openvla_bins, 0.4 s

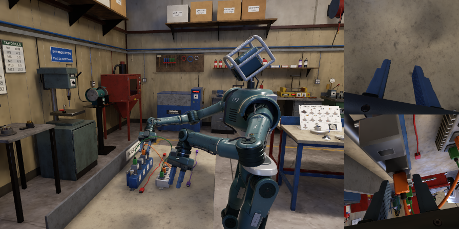R -170 219 1361, -15 78 -61, 98 4 -19, 35. L 11 295 952, -26 96 -8, -73 -14 67, 35. Base. Camera 628, 0 -98 -20

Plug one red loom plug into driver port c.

129 118 140 134 128 126 81 128 128 128 128 128 128 81 128 128 128
